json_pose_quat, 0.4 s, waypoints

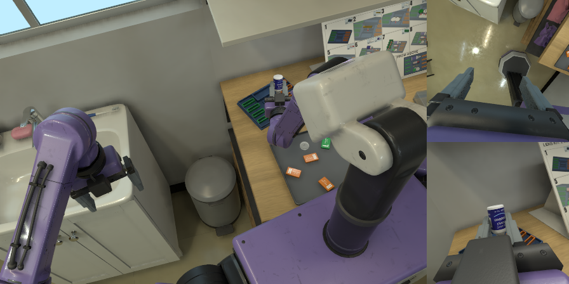R 656 -223 928, 89 -45 -3, -45 -89 0, 31. L 340 341 1205, 0 0 -100, 0 -100 0, 94. Base. Camera -71 197 1827, 56 -12 -82, -39 -91 -14
{"right": {"position": [0.656, -0.223, 0.928], "rotation": [0.161, 0.699, -0.166, 0.677], "gripper": 0.031}, "left": {"position": [0.340, 0.341, 1.205], "rotation": [0.001, 1.000, 0.000, 0.000], "gripper": 0.094}, "base": [0.000, 0.000, 0.000]}

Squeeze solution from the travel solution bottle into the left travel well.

{"right": {"gripper": 0.001}, "left": {"position": [0.340, 0.340, 1.205]}}
